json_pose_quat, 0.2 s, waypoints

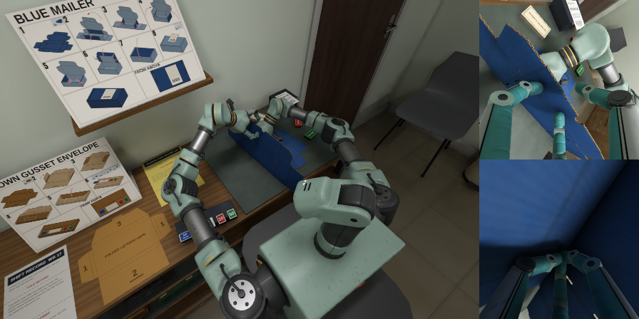R 601 -163 26, -10 72 -68, -10 68 73, 0, tips 0 -2 144, 5 5 147, -5 5 147. L 572 -160 199, 11 -73 -68, 9 -67 73, 56, tips 0 36 146, 31 -18 147, -31 -18 146. Base. Camera -42 234 862, 57 -29 -77, -52 -85 -6
{"right": {"position": [0.601, -0.163, 0.026], "rotation": [0.025, 0.065, -0.915, -0.397], "gripper": 0.000, "thumb": [0.000, -0.002, 0.144], "index": [0.005, 0.005, 0.147], "middle": [-0.005, 0.005, 0.147]}, "left": {"position": [0.572, -0.160, 0.199], "rotation": [0.399, 0.914, 0.065, 0.032], "gripper": 0.056, "thumb": [0.000, 0.036, 0.146], "index": [0.031, -0.018, 0.147], "middle": [-0.031, -0.018, 0.146]}, "base": [0.000, 0.000, 0.000]}

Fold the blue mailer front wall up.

{"right": {"position": [0.599, -0.161, 0.021], "rotation": [0.023, 0.071, -0.944, -0.320], "gripper": 0.028, "thumb": [0.000, 0.012, 0.134], "index": [-0.020, -0.011, 0.126], "middle": [0.021, -0.012, 0.125]}, "left": {"position": [0.565, -0.097, 0.197], "rotation": [0.432, 0.899, 0.065, 0.032], "index": [0.031, -0.017, 0.147], "middle": [-0.031, -0.018, 0.147]}}
